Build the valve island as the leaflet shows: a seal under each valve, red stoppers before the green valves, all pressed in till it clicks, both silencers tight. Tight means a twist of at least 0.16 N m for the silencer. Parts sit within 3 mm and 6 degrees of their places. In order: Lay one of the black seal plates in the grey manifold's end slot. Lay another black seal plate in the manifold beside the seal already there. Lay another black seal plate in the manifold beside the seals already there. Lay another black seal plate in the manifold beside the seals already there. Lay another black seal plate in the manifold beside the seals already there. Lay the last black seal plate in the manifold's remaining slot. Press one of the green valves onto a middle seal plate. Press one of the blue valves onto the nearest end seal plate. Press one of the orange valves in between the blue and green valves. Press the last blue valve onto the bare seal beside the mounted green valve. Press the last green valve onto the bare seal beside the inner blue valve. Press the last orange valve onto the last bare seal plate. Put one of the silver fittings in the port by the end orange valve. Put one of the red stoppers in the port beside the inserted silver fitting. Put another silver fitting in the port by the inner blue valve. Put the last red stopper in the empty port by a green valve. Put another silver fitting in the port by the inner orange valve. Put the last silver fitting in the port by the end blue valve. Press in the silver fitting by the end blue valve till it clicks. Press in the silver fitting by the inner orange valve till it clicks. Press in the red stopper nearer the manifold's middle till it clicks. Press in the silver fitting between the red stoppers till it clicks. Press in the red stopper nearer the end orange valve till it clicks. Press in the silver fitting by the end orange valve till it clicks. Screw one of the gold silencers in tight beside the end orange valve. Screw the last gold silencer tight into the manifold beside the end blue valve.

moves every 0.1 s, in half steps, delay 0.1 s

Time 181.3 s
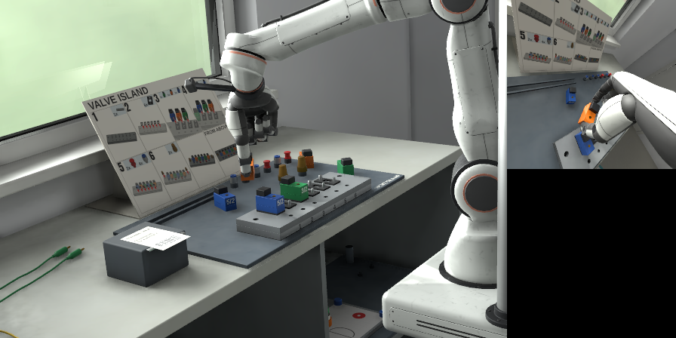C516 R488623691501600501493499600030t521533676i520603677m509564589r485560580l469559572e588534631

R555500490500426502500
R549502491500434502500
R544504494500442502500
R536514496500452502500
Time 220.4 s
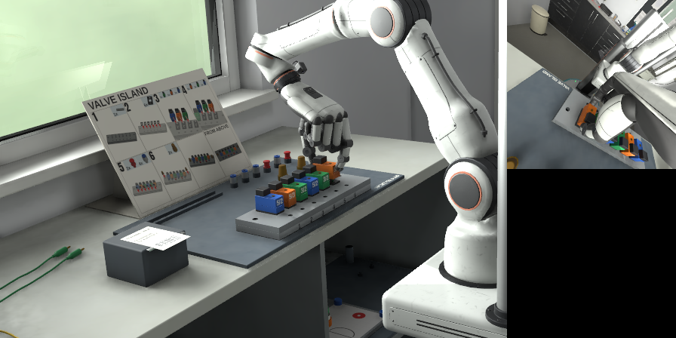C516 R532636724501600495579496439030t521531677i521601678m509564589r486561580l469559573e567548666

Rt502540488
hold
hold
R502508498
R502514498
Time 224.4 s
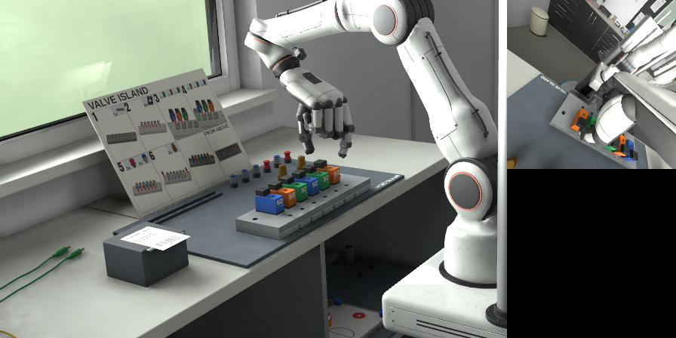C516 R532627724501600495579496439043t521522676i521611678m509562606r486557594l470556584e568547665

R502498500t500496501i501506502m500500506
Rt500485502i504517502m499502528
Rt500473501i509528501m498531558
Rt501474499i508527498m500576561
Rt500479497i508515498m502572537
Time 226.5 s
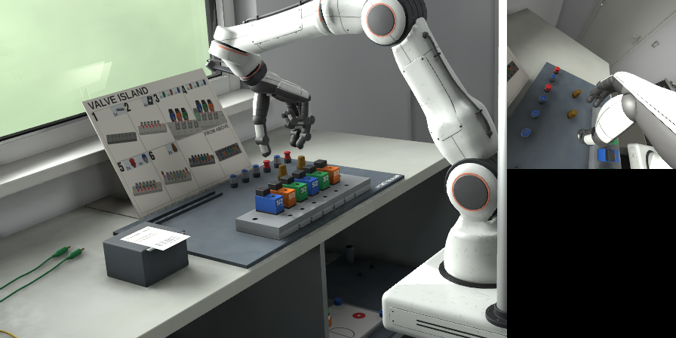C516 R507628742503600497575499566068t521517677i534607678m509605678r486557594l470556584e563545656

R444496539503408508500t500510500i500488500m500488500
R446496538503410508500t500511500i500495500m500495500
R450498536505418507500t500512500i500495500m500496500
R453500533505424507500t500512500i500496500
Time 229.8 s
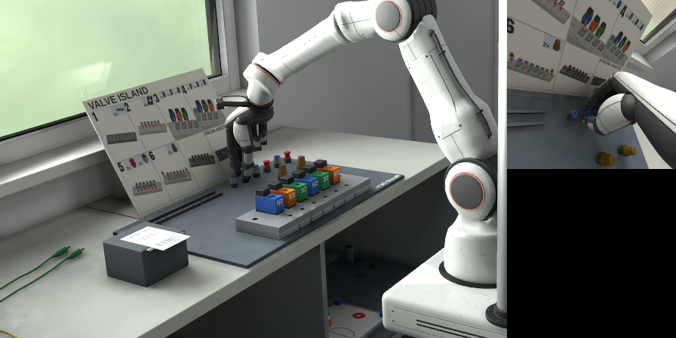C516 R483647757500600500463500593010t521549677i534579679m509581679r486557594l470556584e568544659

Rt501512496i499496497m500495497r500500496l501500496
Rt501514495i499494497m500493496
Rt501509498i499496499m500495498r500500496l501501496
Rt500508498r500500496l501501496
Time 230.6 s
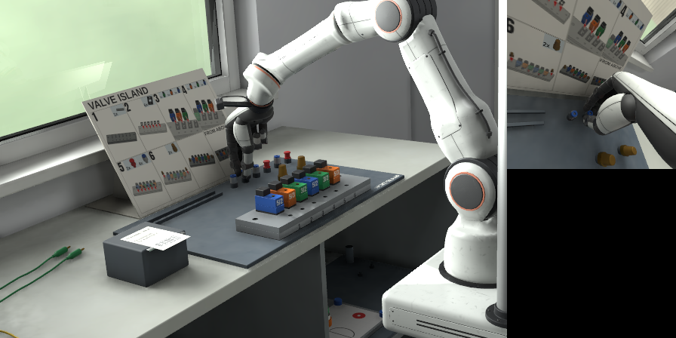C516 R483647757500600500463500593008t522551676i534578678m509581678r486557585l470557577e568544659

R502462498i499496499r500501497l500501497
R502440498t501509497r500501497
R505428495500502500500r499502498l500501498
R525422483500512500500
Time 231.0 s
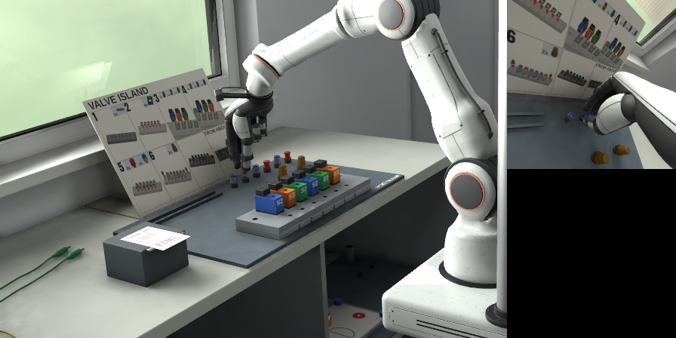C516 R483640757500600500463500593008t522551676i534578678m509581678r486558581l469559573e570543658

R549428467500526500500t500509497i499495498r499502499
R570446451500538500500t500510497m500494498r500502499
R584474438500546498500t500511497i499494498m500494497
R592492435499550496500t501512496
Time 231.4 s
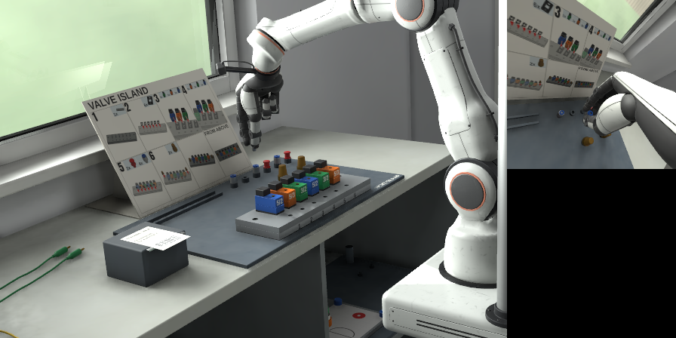C516 R492626750498600501480499598008t522551676i534578678m509581678r486560580l469559572e578538648

R596498434497552496500
R595500432497552496500
R594500434497552494500
R593500432495552495500
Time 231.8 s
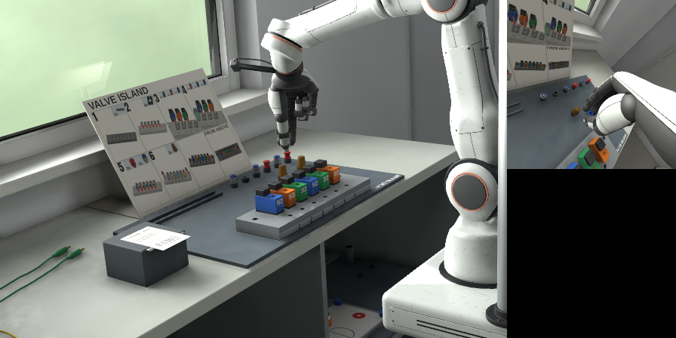C516 R512624736498600502518499598007t522551676i534578678m509581678r486561580l469559572e589534637

R592504435495550497500
R588512437497548496500
R579522445497542494500
R563538456495534495500
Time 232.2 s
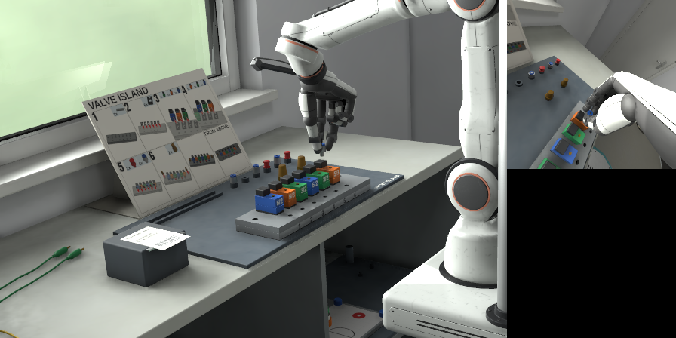C516 R532625722499600502553499585007t522551676i534578678m509581678r486561580l469559572e598533629

R545552469495524495500
R525554483497514496500
R513548492
R506530497
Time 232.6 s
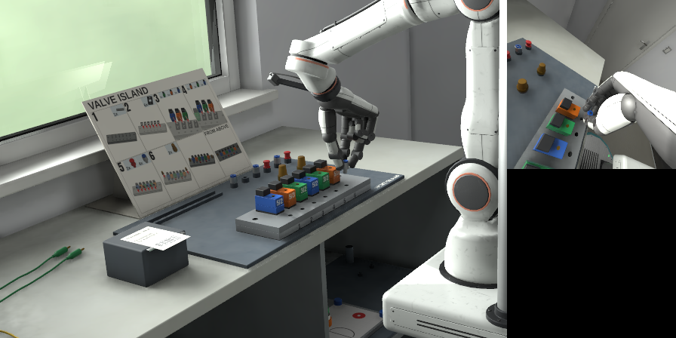C516 R542634715500600501568499574007t522551676i534578678m509581678r486561580l469559572e599533628

hold
hold
hold
R498502500502502498500
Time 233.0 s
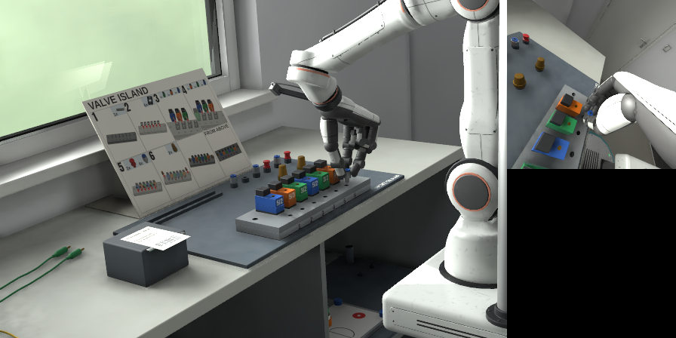C516 R543638715501600500568499573007t522551676i534578678m509581678r486561580l469559572e598533628

R494504501503502495500
R494504499
R498504498
R502506500
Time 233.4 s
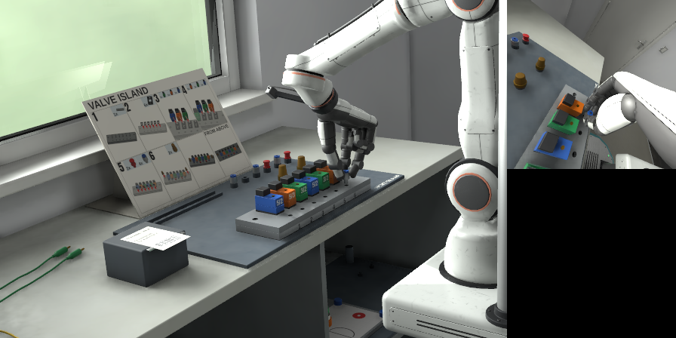C516 R542639715503600502569497573007t522551676i534578678m509581678r486561580l469559572e596533630

R502508500
R502510500
R502510500
hold
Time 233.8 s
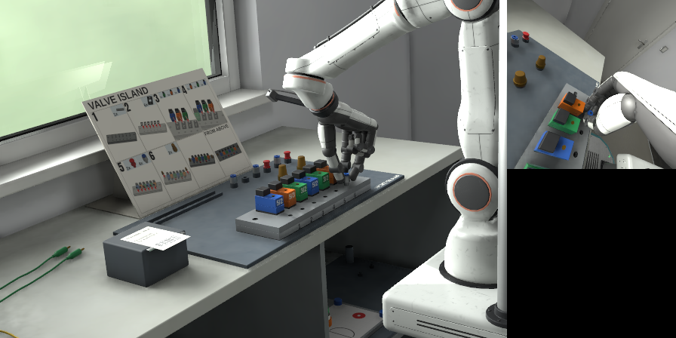C516 R542641715503600501569497573007t522551676i534578678m509581678r486561580l469559572e596533630

hold
R500498500
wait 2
R500504500
R500506500t500509498i499495498m500495498
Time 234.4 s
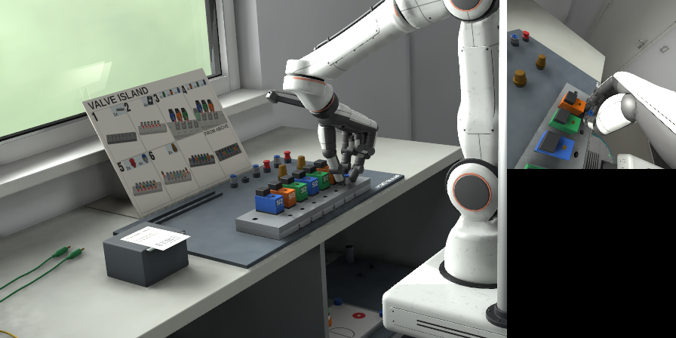C516 R542642715503600501569497573007t522551676i534578678m509581678r486561580l469559572e595533631

R502504500t500503499i500498499m500498499
Rt500499500i500501500m500501500
Ri500502500
R500500500t500499500i500502500m500502500
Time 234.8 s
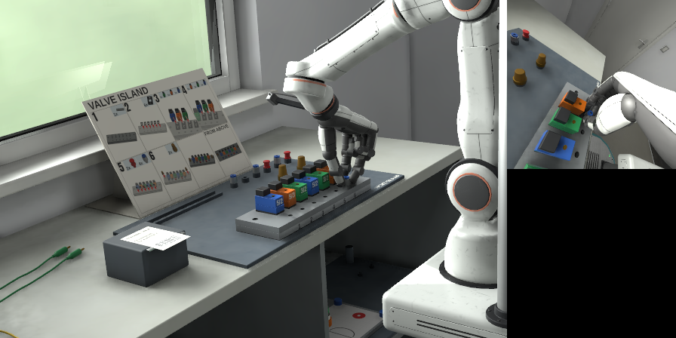C516 R542643715503600501569497573009t522550676i534578678m509582678r486561580l469559572e595533631

Rt500498500i500503500m500502500
Rt500496500i500504500m500504500
Rt500498500
Ri500504500r500499502l500499502
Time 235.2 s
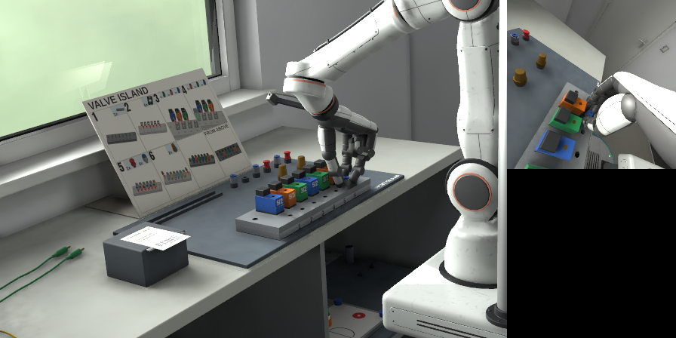C516 R542643715503600501569497573015t521547676i534582678m509585678r486561580l469559572e595533631

Ri499504500r500498506l501496504
R502496500r500498505l501497507
R500486498r500498509l501499504
R498474498t500496500i500503500m500503500l501500503
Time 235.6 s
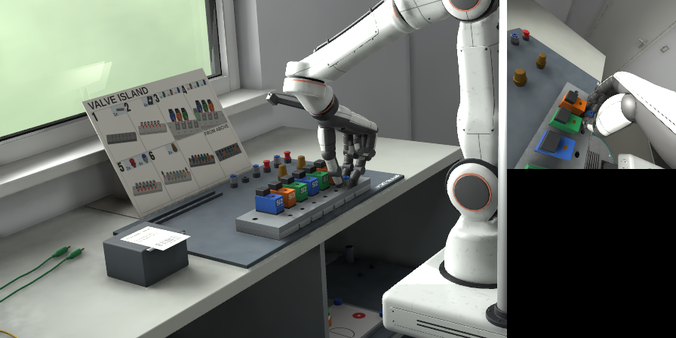C516 R542643715503600501569497573019t521546676i534587678m509587678r486559585l469556577e595533631

R496462503i500504500m500504500r500499506l501500502
R496454511500498498500i500503500l500500502
R490450532500492498500r500500502l500500502
R481454554500488500500l500500503
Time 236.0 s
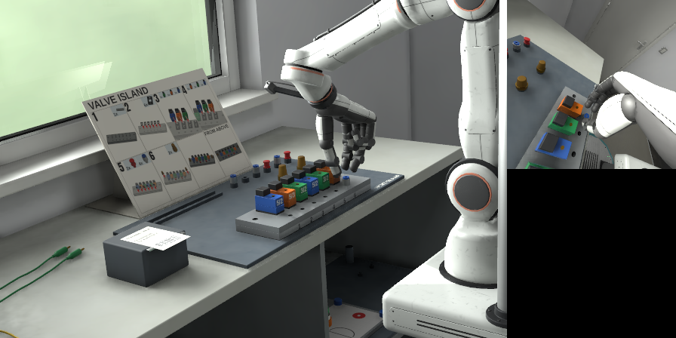C516 R541635716503600502568496573027t521543676i533591678m509591678r486557592l470556581e597533629

R472466578498482500500
R465478600500478500500l501500502
R461490611500476502500l501500502
R456498616500474502500
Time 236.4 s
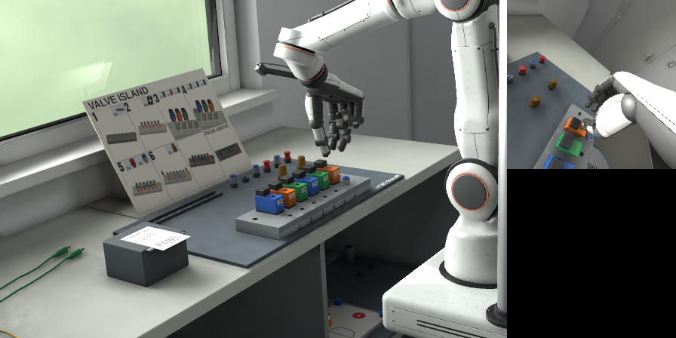C516 R535627732504600500558498581027t521543676i533591678m509591678r486557593l470556583e591534635

R456500618502472502500
R457500620505472503500
R458498617505474503500
R458500615505474503500
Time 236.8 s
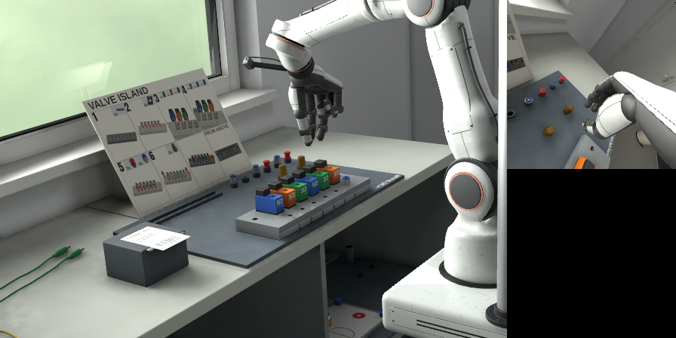C516 R525627757503600499541499591027t521543676i533591678m509591678r486557594l470556585e580538650

R461502609503476504500
R467504596503478504500
R470510583505480503500
R475516565505484503500
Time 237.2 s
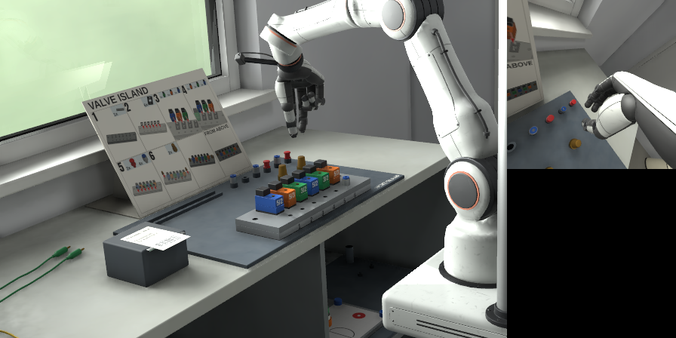C516 R516628781503600498524501597027t521543676i533591678m509591678r486557594l470556585e572546665

R484524546505490503500
R489528528505494503500
R496518513
R498504502
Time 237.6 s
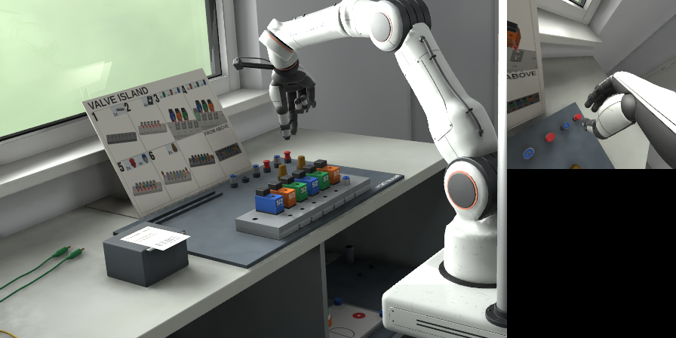C516 R512634792503600499515500599027t521543676i533591678m509591678r486557594l470556585e568552674

hold
hold
R499512496500498502500
R497522496501498504500
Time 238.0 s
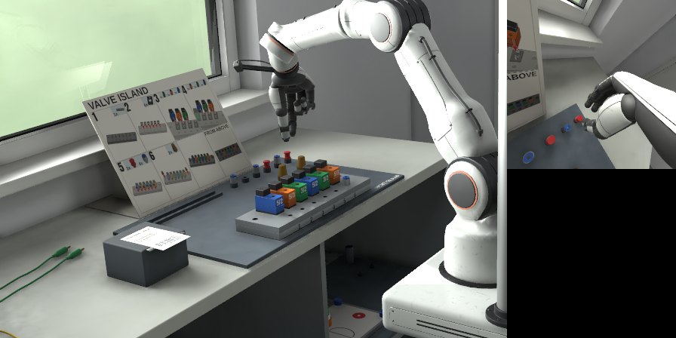C516 R512634792502600501515499599027t521543676i533591678m509591678r486557594l470556585e568552674

R497528496
R498526498
R498530498
R500534498
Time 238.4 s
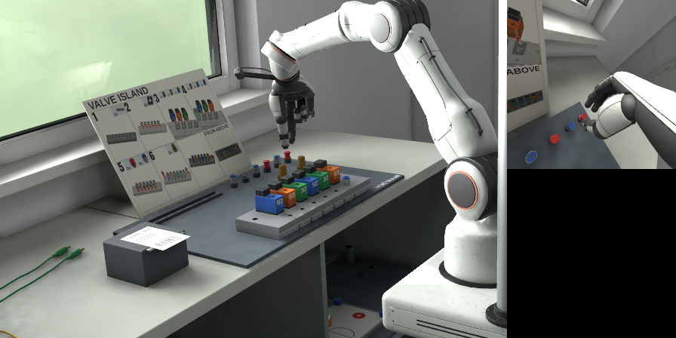C516 R511640792500600501514499599027t521543676i533591678m509591678r486557594l470556585e568552674

R502528498
R502520498
R502514498
R502510498
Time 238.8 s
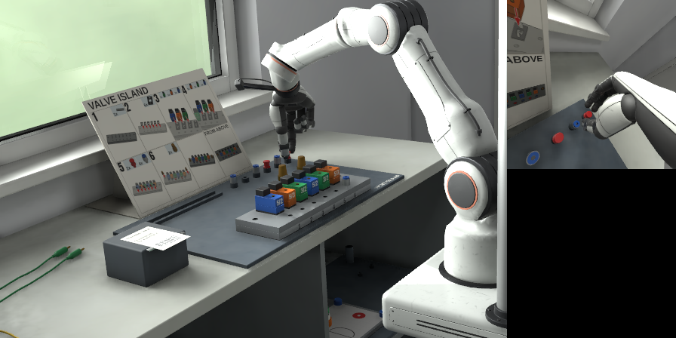C516 R511646792500600501514499599027t521543676i533591678m509591678r486557594l470556585e567553675

hold
hold
R500498500t500501500i500498500m500497500
Rt500503500i500496500m500495500
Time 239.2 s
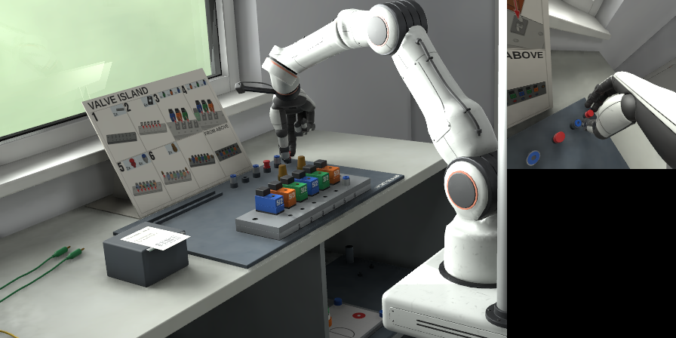C516 R511648792500600501514499599027t521543676i533591678m509591678r486557594l470556585e567553675

Ri500496500m500495500
Rt500503501i500496500m500495500
Rt500503501i500496500m500495500
Rt500504500i500496500m500495500
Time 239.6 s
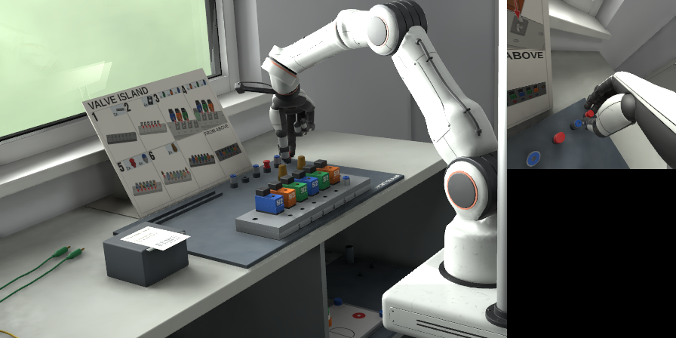C516 R511648792500600501514499599018t522546677i533586678m509584678r486557594l470556585e567554676

Rt500506500i500495500m500495500
Rt500505500i500495500m500495500
R502498498t499500500i500495500m500499500
Ri500495500m500500499
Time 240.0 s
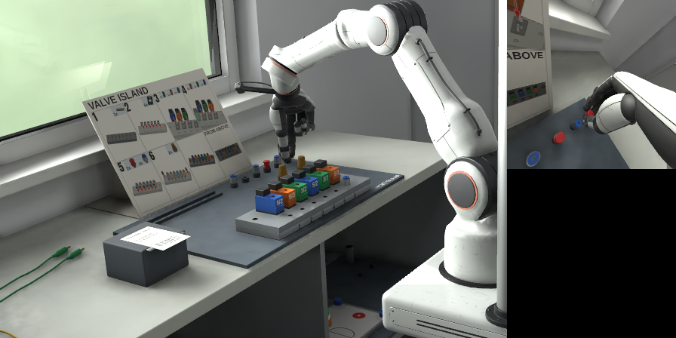C516 R511648792500600501514499599009t522550677i534580678m509580679r486557594l470556585e567554676

Ri500495500
Rt500505499i500499500m500497499
Rt501509498i499499499m500495499r500500498l500500498
Rt501513497i499498498m499493498r500500496l501500496
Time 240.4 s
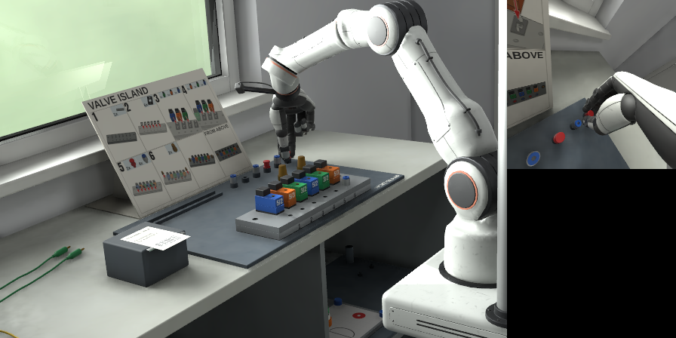C516 R511648792500600501514499599007t521550677i534576678m509581679r486557593l470556585e567553675

Rt501510497i499496498m499493497r500500496
Rt501509497i499495498m499492496r500500496l501501496
Rr500500496l501501496
Rr500500496
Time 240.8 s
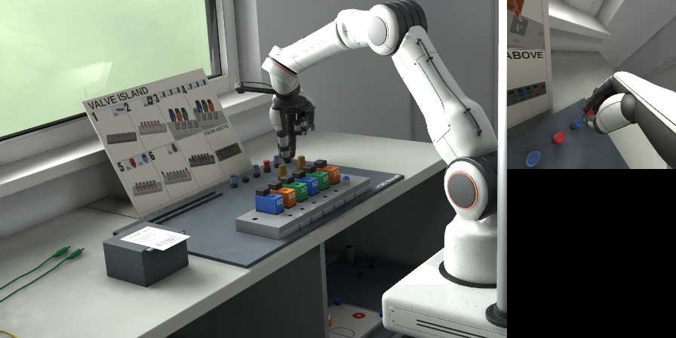C516 R511648792500600501514499599004t522553676i533576677m508580679r486557588l470556580e567553675

Rr500501496l500501497
R502494498t500509498r499501496l500501497
R502480498
R502460498t500510497m500492496r499501497l500501497
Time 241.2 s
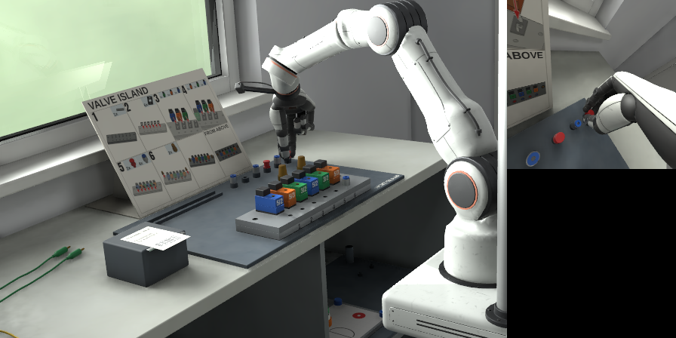C516 R511647792500600501514499599004t522553676i533576677m508580678r486558583l470558575e567553675

R501438496m500492497
R502426489500502500500r500502498l500501498
R511420461498508500500t500511497
R521428427498514500500i499495498r500502499
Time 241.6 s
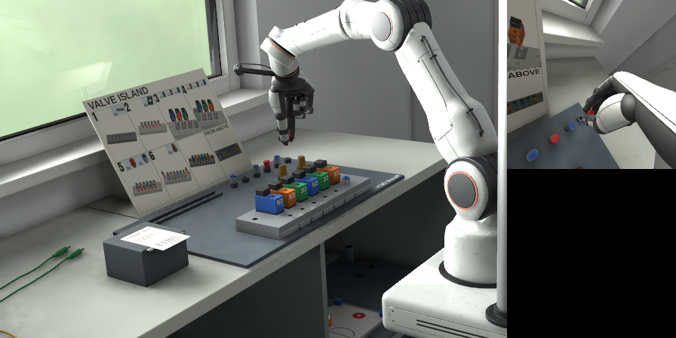C516 R511634790500600501515499599004t522553676i533576677m509580679r486559580l469559573e568551673

R528450395500520500500t500512496m500491496r499502499
R532474374500526498500t500513496
R537492365497528496500
R538498363495528497500
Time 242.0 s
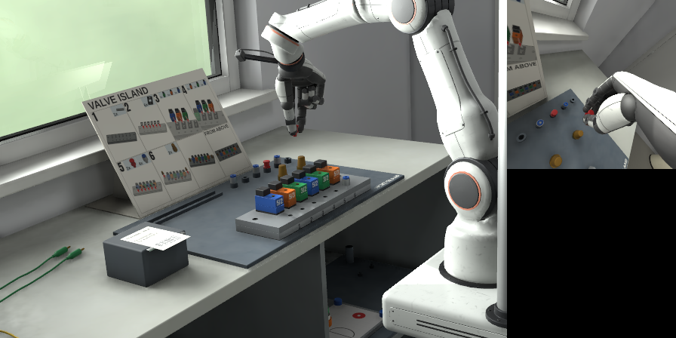C516 R517625767499600502531498595003t522553676i533575677m509580679r485561580l469559572e576541657

R540502363495528497500
R538500365495526497500
R538500365495526497500
R538502365495528497500
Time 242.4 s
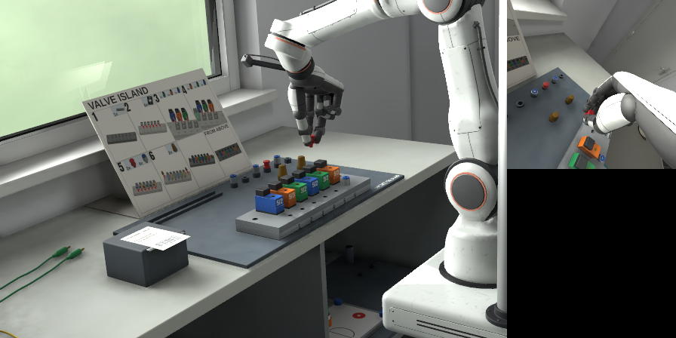C516 R526625739500600503550498587003t522553676i534575677m509580679r485561580l469559572e586535640

R536512374495526497500
R533522388493522497500
R527540412493518497500
R519552436494514499500
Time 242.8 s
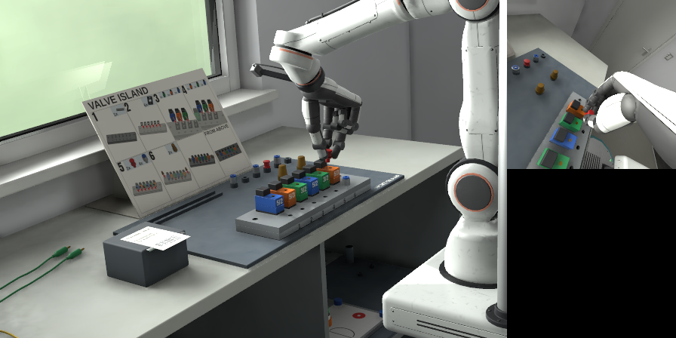C516 R533627713500600503564498576003t522553676i534575677m509580679r485561580l469559572e597533629

R510558464496508499500
R505550485
R503532495
hold
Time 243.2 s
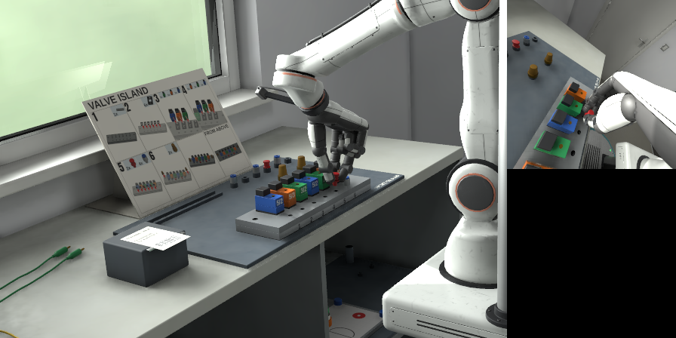C516 R535639706501600501568498573003t522553676i534575677m509580679r485561580l469559572e597533629

hold
hold
R499502504492500491500
R495504507489502484500
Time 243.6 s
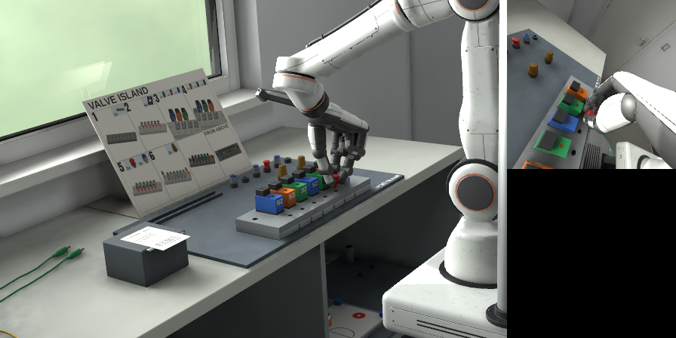C516 R535639706502600500568499573003t522553676i534575677m509580679r485561580l469559572e597533629

R495506507492502487500
R498506500
R502506500i499496499m499490495
R502508500
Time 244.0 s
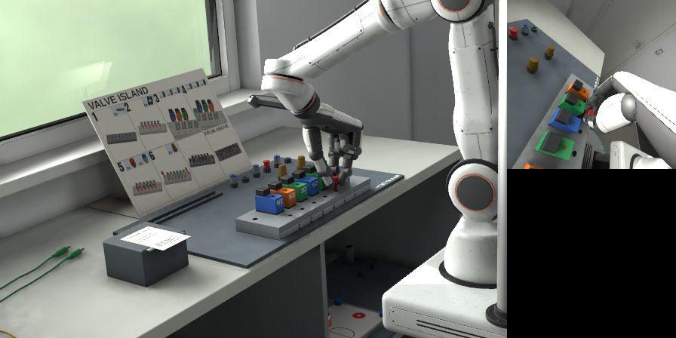C516 R535640706509599495569497573003t522553676i534575677m509580679r485561580l469559572e590534633

R502508500
R502508500
hold
hold
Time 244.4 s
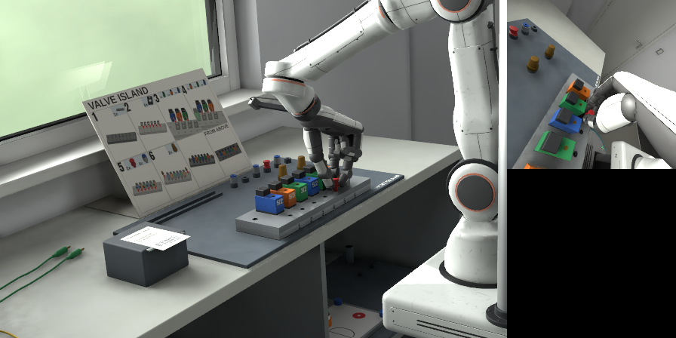C516 R535641707509599495569497573003t522553676i534575677m509579678r485561580l469559572e590534633

R502496498
R502486498
R500486500
hold
